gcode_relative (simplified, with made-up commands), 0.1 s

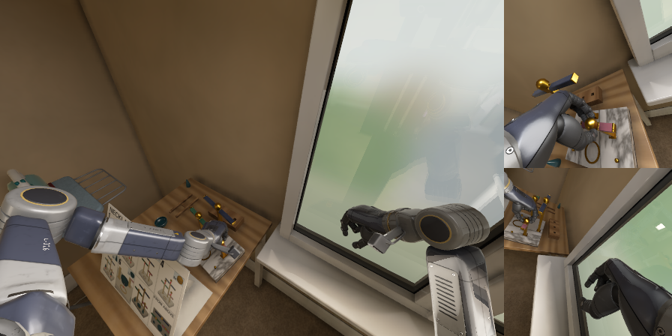R 423 -240 1063, 0 0 -100, 91 42 0, 11, tips 15 29 124, 15 65 125, 6 43 74, -10 40 66, -22 39 60. L 489 151 877, 10 2 -99, -98 15 -10, 18, tips 15 -30 124, 24 -63 126, 6 -63 125, -10 -43 56, -22 -41 51. Base. Head 4 39. Camera 119 7 1543, 77 6 -63, 7 -100 0

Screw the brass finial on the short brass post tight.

T2 G91 G1 X-0.4 Y0.2 Z-0.1 A-0.1 B-0.2 C-5.7 S3.5
T2 M100 (thumb) -0.5 5.9 2.0
T2 M100 (index) 0.9 -4.2 1.5
T2 M100 (middle) 0.0 -2.4 0.9
